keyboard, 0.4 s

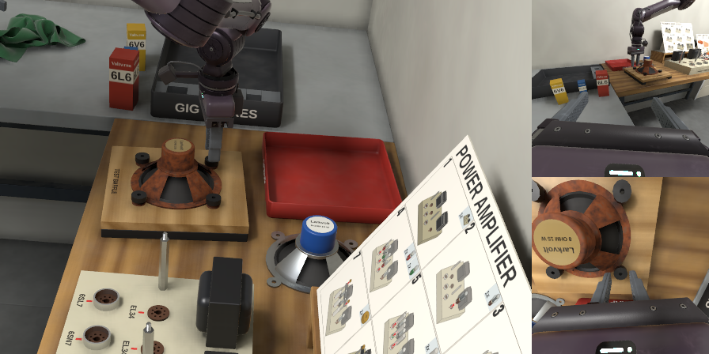R -20 770 1302, 0 100 0, -18 0 98, 31. L -502 678 1590, 93 15 -34, -35 8 -93, 110. Base. Camera 840, 5 53 84, 100 -10 0

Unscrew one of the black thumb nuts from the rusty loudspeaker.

R> f9 w1
